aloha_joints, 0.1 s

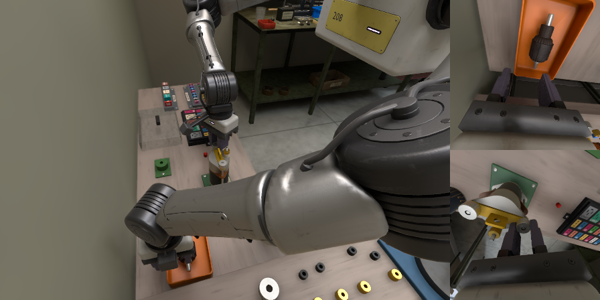R joints 74 16 -107 101 70 -73 59, 418 1 163, 0 0 -100, 52 -85 0, 21. L joints 78 31 -120 68 -86 53 -54, 589 265 101, 0 0 -100, -100 4 0, 50. Torso joints 525. Base. Camera 542 468 591, -21 -69 -69, -96 27 3
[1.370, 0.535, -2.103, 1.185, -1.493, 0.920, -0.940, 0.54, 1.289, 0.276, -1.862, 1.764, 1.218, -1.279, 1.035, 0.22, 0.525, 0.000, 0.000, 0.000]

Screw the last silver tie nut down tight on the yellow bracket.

[1.369, 0.534, -2.103, 1.184, -1.493, 0.920, -0.940, 0.54, 1.284, 0.277, -1.854, 1.766, 1.215, -1.286, 1.129, 0.38, 0.526, 0.000, 0.000, 0.000]
